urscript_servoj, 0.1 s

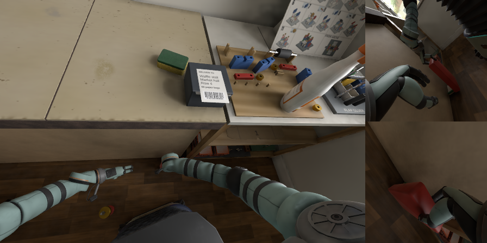R joints 41 22 -54 67 24 -79 91, 421 -173 236, -41 -19 -89, 90 -23 -36, 2, tips 9 27 103, 14 44 104, 2 40 101. L joints 61 33 -92 52 -4 39 21, 449 75 279, 3 -37 -93, -9 92 -37, 35, tips 12 -15 104, 18 -63 105, 4 -63 105. Torso joints 23. Base. Head -22 36. Camera 317 -33 1056, 38 -30 -88, -33 -93 18
servoj([0.7173, 0.3809, -0.9411, 1.1610, 0.4168, -1.3804, 1.5933]) # right
rq_move(248) # right
set_thumb([0.009, 0.027, 0.103]) # right
set_index([0.014, 0.044, 0.104]) # right
set_middle([0.002, 0.040, 0.101]) # right
servoj([1.0592, 0.5733, -1.6055, 0.9014, -0.0642, 0.6880, 0.3715]) # left
rq_move(144) # left
set_thumb([0.012, -0.015, 0.104]) # left
set_index([0.018, -0.063, 0.105]) # left
set_middle([0.004, -0.063, 0.105]) # left
set_torso([0.023])
set_base([0.000, 0.000, 0.0000])
set_head([-0.3835, 0.6269])

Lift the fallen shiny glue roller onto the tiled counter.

servoj([0.7230, 0.3705, -0.9492, 1.1382, 0.3973, -1.3673, 1.5983]) # right
rq_move(255) # right
set_thumb([0.016, 0.060, 0.086]) # right
set_index([0.016, 0.031, 0.099]) # right
set_middle([0.004, 0.032, 0.097]) # right
servoj([1.0590, 0.5725, -1.6056, 0.8998, -0.0644, 0.6891, 0.3712]) # left
rq_move(143) # left
set_thumb([0.013, -0.016, 0.104]) # left
set_base([0.000, 0.000, -0.0004])
set_head([-0.3807, 0.6284])
